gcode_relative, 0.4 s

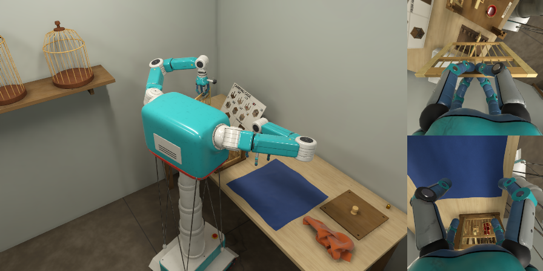R 287 -269 235, 1 -1 -100, -43 90 -1, 100, tips 0 -57 123, 56 0 123, 0 56 123, -56 0 123. L 401 237 413, 1 1 -100, -57 -82 -2, 8, tips 0 10 122, 10 0 123, 0 -11 122, -11 0 122. Base. Camera -884 -936 1353, 60 55 -59, 66 -75 -2

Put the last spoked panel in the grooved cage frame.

T1 G91 G1 X0.0 Y0.0 Z0.0 A0.0 B0.0 C0.0 S99.8
T2 G91 G1 X5.2 Y-18.7 Z0.3 A0.1 B0.1 C-13.3 S0.0
